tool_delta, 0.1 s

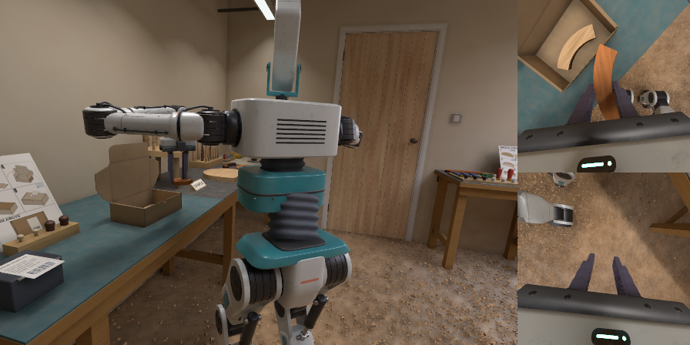R 142 272 1313, -1 100 0, -40 0 92, 40. L -313 261 1077, -3 100 5, 83 0 55, 39. Base. Camera 434, 1 20 98, 100 -5 0

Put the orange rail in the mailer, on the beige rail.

R500500500500500500500 L500499500500500500461 B519502570
